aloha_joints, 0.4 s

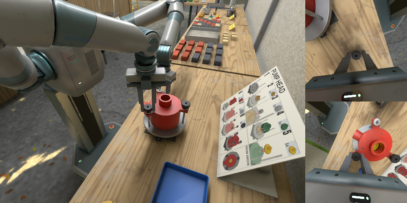R joints 132 21 -123 109 -55 66 131, 526 -76 169, 0 0 -100, 87 48 0, 32. L joints 118 39 -128 129 95 -62 161, 469 197 14, 0 0 -100, -98 20 0, 48. Torso joints 631. Base. Camera 753 -445 586, -36 65 -67, 88 47 -2
[2.053, 0.674, -2.232, 2.251, 1.660, -1.077, 2.805, 0.38, 2.301, 0.360, -2.140, 1.908, -0.967, 1.159, 2.283, 0.25, 0.631, 0.000, 0.000, 0.000]

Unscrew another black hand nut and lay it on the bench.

[2.081, 0.679, -2.215, 2.252, 1.701, -1.097, 2.771, 0.38, 2.233, 0.398, -2.047, 1.907, -1.032, 1.238, 1.791, 0.18, 0.631, 0.000, 0.000, 0.000]
